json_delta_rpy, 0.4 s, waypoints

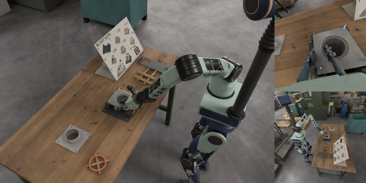R 553 243 49, 73 1 -68, 2 -100 0, 36. Base. Camera 6 1011 1140, 33 -61 -72, -88 -47 -1

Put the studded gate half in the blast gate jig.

{"arm": {"position": {"x": -0.2, "y": -2.0, "z": -4.3}, "rotation": {"roll": 0.6, "pitch": -0.2, "yaw": 0.1}, "grip": 0.42}, "base": {"forward": 0.0, "left": 0.2, "turn_left": 0.0}}
